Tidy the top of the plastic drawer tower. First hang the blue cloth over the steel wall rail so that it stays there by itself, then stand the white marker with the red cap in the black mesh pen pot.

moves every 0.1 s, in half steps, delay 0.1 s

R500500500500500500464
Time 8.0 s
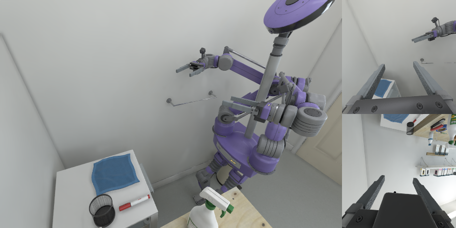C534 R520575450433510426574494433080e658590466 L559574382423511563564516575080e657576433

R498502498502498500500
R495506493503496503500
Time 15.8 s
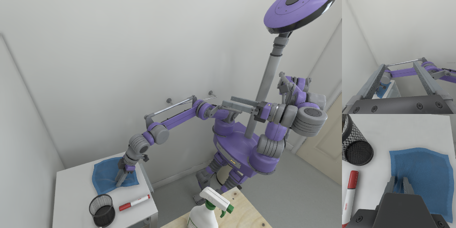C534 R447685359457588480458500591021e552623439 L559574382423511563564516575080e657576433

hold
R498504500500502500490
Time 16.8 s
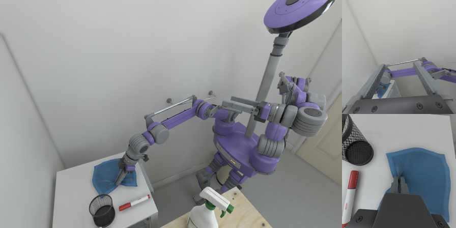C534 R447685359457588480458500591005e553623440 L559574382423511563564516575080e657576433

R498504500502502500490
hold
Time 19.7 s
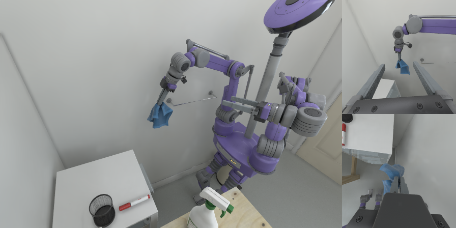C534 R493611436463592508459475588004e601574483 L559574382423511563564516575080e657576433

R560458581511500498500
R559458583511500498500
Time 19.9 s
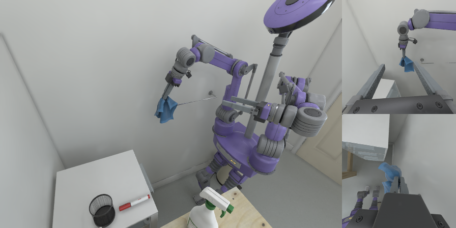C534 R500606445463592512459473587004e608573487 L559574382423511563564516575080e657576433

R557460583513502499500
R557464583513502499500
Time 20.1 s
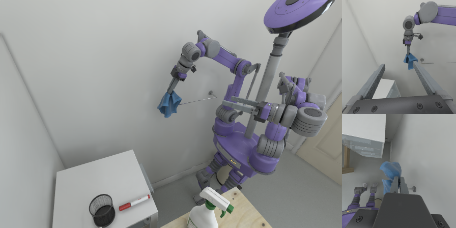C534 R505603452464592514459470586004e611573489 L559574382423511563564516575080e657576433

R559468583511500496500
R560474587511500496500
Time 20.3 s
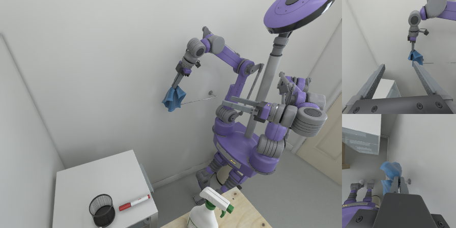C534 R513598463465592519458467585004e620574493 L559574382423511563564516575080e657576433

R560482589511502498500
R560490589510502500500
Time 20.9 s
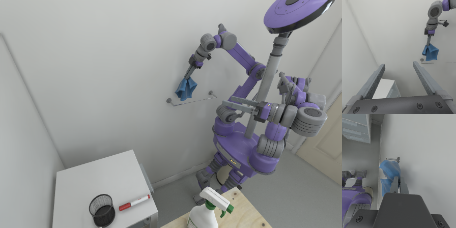C534 R531596490466590527458460582004e640578492 L559574382423511563564516575080e657576433

R533510553
R520506531504500499500
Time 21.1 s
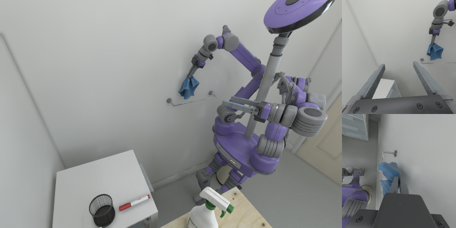C534 R536598498467590529459459581004e648581485 L559574382423511563564516575080e657576433

R507502514
R501502506
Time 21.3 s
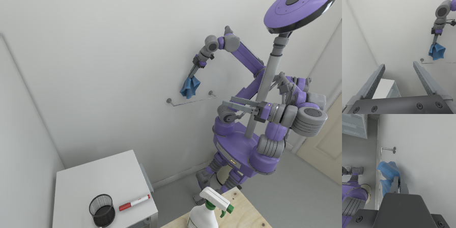C534 R537598500467590530459458581004e649582484 L559574382423511563564516575080e657576433

R500500502
hold
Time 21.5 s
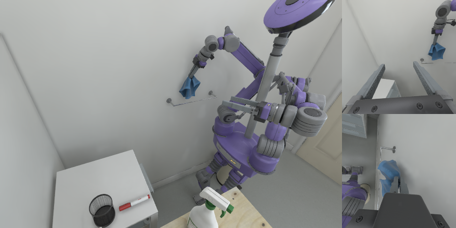C534 R537598500467590530459458581004e649582484 L559574382423511563564516575080e657576433

hold
R500500500
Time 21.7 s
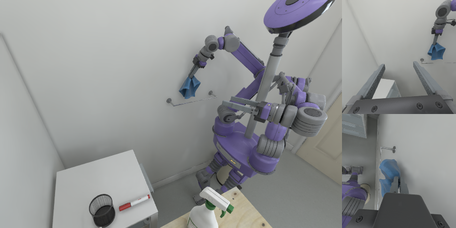C534 R537598500467590530459458581004e649582484 L559574382423511563564516575080e657576433

hold
hold
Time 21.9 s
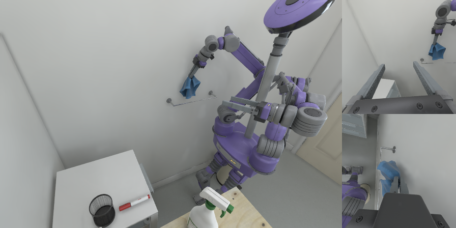C534 R537598500467590530459458581004e649582484 L559574382423511563564516575080e657576433

hold
hold
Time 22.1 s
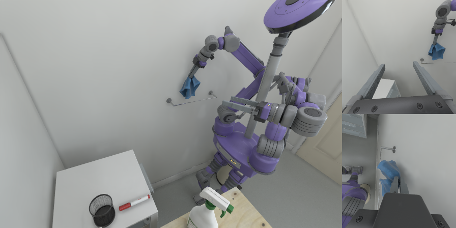C534 R537598500467590530459458581004e649582484 L559574382423511563564516575080e657576433

hold
hold
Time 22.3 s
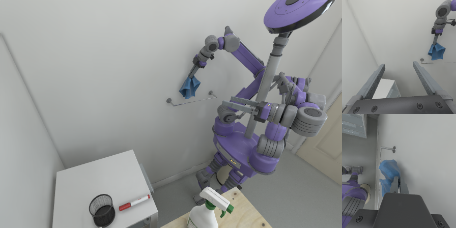C534 R537598500467590530459458581004e649582484 L559574382423511563564516575080e657576433

hold
hold
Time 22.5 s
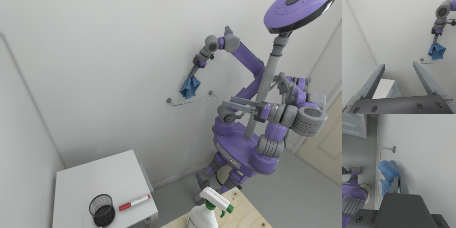C534 R537598500467590530459458581004e649582484 L559574382423511563564516575080e657576433

hold
hold
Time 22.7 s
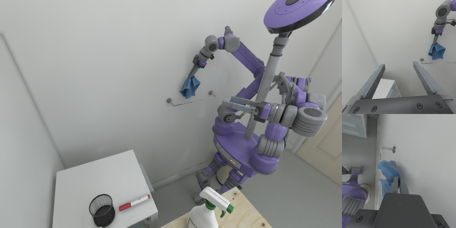C534 R537598500467590530459458581004e649582484 L559574382423511563564516575080e657576433

hold
R496508509
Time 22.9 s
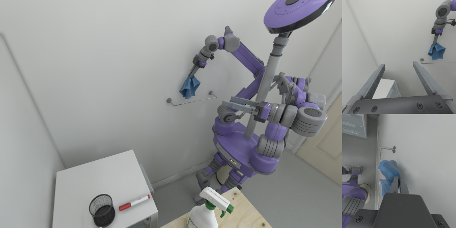C534 R537598500467590530459458581004e649582484 L559574382423511563564516575080e657576433

R490518516
R490532518502500500500
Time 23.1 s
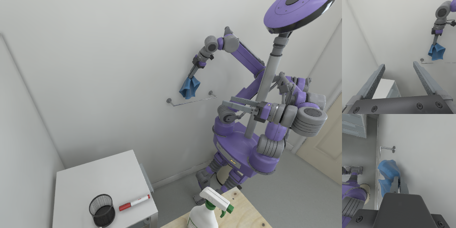C534 R536600502467590530459458581004e649582482 L559574382423511563564516575080e657576433

R490548516
R495560511
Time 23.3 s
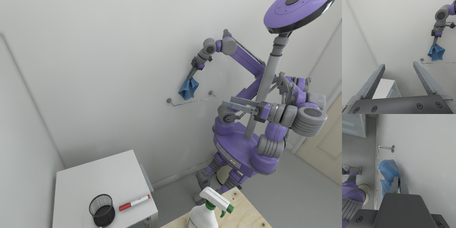C534 R535605504467589530459458581004e651583481 L559574382423511563564516575080e657576433

R499568504
R502574498500500500500
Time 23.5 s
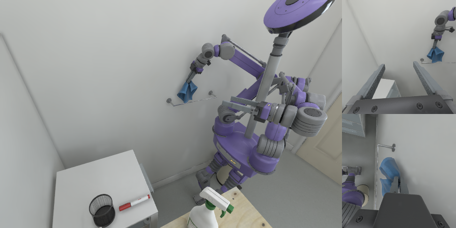C534 R535610504467589530459457581004e652583480 L559574382423511563564516575080e657576433

R503576495
R505576489
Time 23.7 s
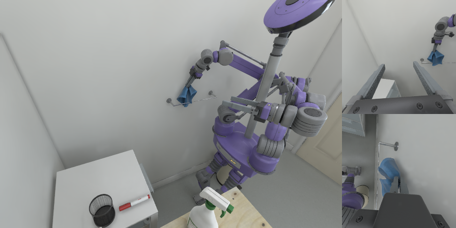C534 R535619504467589530459458581004e655585481 L559574382423511563564516575080e657576433

R508572483
R515552469
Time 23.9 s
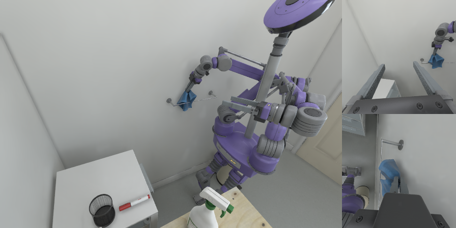C534 R536629502467589530459458581004e659587485 L559574382423511563564516575080e657576433

R522530456
R527516451
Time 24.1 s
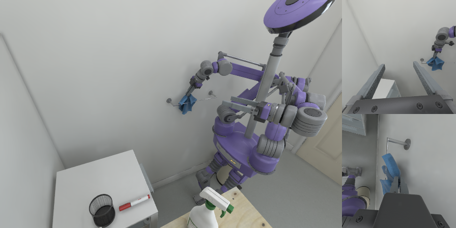C534 R538632498467589530459457581004e660588488 L559574382423511563564516575080e657576433

R525512452
R522520458
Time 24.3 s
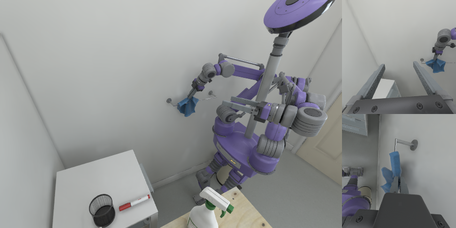C534 R541634492467589530459457581004e661589500 L559574382423511563564516575080e657576433

R518532467
R512538476
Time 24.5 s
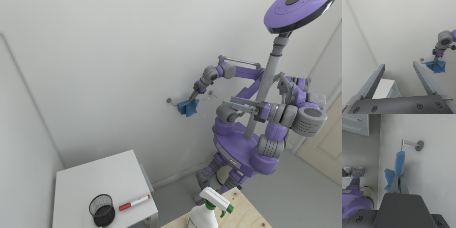C534 R543638488467589530459458581004e660590506 L559574382423511563564516575080e657576433

R507542485
R503542495
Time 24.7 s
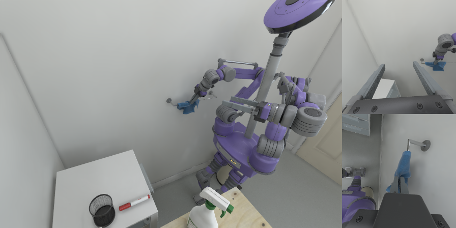C534 R544641487467589530459458581004e660590508 L559574382423511563564516575080e657576433

R500540502
R497534503
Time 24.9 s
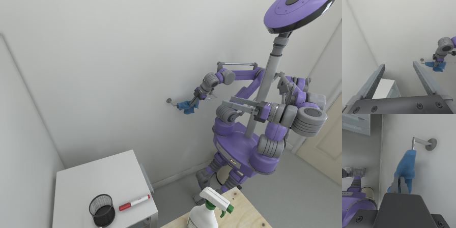C534 R544647486467589530459458581004e660591509 L559574382423511563564516575080e657576433

R500528502
R500516502
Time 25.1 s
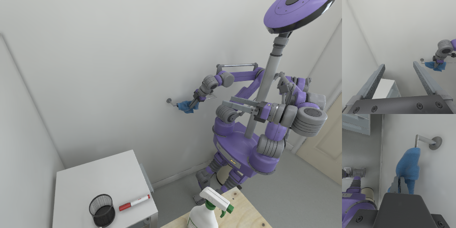C534 R544650487467590530459458581004e660591509 L559574382423511563564516575080e657576433

hold
hold
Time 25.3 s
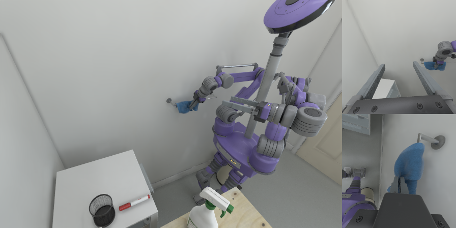C534 R544650487467590530459458581004e660591509 L559574382423511563564516575080e657576433

hold
hold
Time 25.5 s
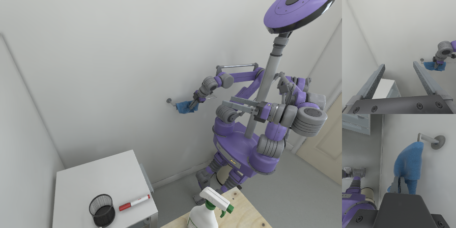C534 R544650487467590530459458581004e660591509 L559574382423511563564516575080e657576433

hold
hold
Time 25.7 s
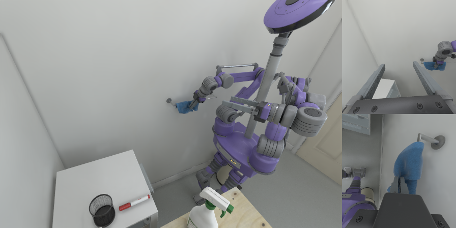C534 R544650487467590530459458581004e660591509 L559574382423511563564516575080e657576433

hold
hold
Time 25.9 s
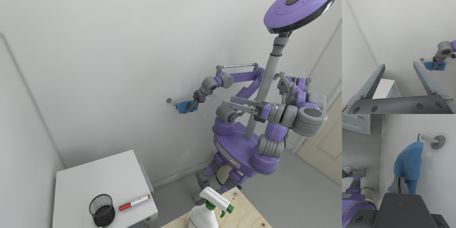C534 R544650487467590530459458581004e660591509 L559574382423511563564516575080e657576433

hold
hold
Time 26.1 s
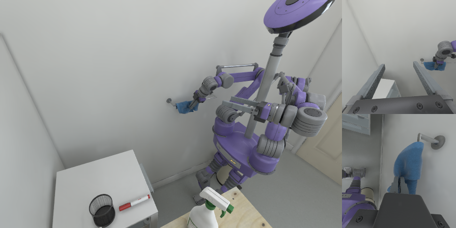C534 R544650487467590530459458581004e660591509 L559574382423511563564516575080e657576433

hold
R501500496500500500514
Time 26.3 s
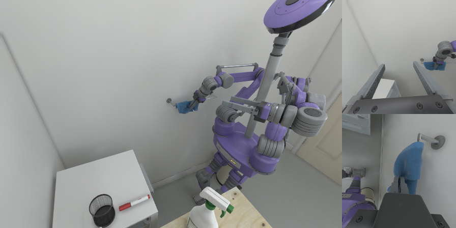C534 R544650487467590530459458581004e660591509 L559574382423511563564516575080e657576433

R504500493500500500524
R504500493
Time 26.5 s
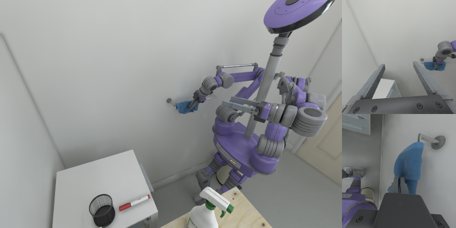C534 R544650486467590530459458581015e660591510 L559574382423511563564516575080e657576433

R504500493
R504498493
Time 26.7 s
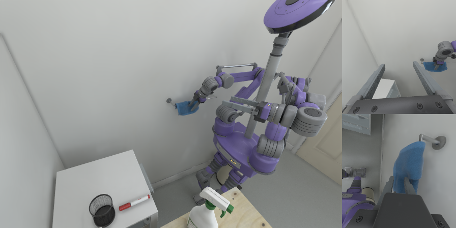C534 R545650485467590530459458581028e659591511 L559574382423511563564516575080e657576433

R504496493
R505490489
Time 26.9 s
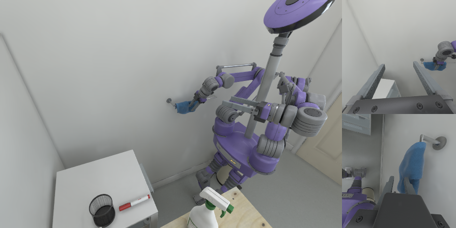C534 R545650484467590530459458581028e659591512 L559574382423511563564516575080e657576433

R508482481
R514468472
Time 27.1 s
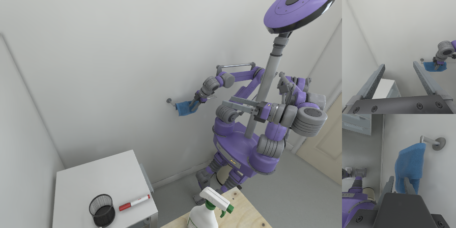C534 R546649483467590530459458581028e658591513 L559574382423511563564516575080e657576433

R518456463
R521446460
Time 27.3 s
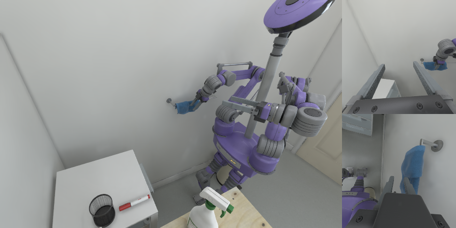C534 R548643478467589530459458581028e653590520 L559574382423511563564516575080e657576433

R518444463
R514454474
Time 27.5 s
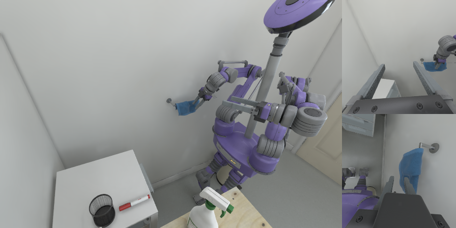C534 R550638475467589530459458581028e650590523 L559574382423511563564516575080e657576433

R508470483
R504486493
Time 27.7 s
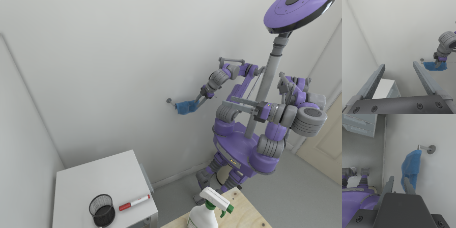C534 R551634473467589530459458581028e646589525 L559574382423511563564516575080e657576433

hold
hold
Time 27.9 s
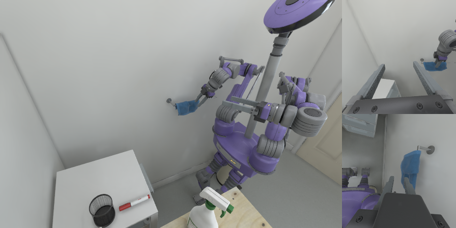C534 R551633472467590530459458581028e644589526 L559574382423511563564516575080e657576433

hold
hold
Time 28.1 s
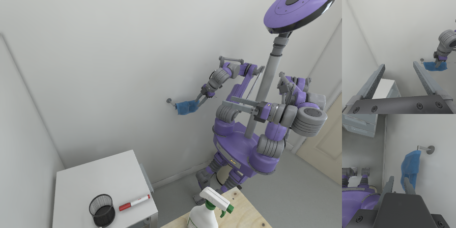C534 R551633472467590530459458581028e644589526 L559574382423511563564516575080e657576433

hold
hold
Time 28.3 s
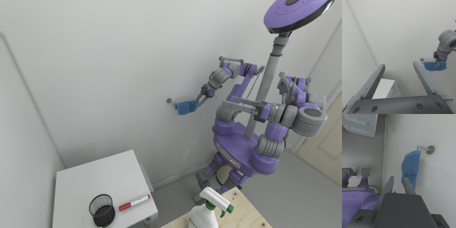C534 R551633472467590530459458581028e644589526 L559574382423511563564516575080e657576433

hold
hold
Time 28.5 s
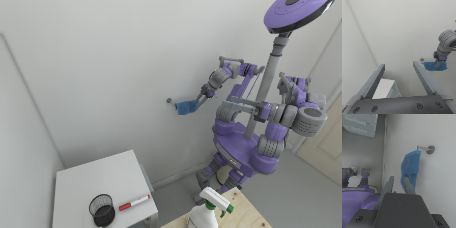C534 R551633472467590530459458581028e644589526 L559574382423511563564516575080e657576433

hold
hold
